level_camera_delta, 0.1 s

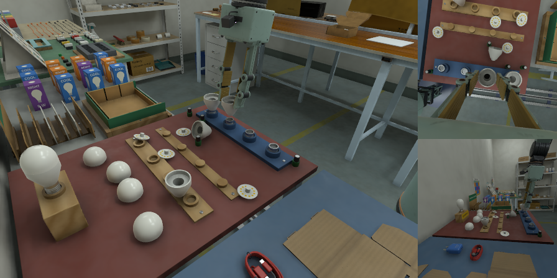R 69 320 689, -13 98 -11, -61 1 79, 56. Base. Camera 436, 0 57 82, 100 0 0

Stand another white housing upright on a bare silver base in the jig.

R501511499499500503496 B500500500
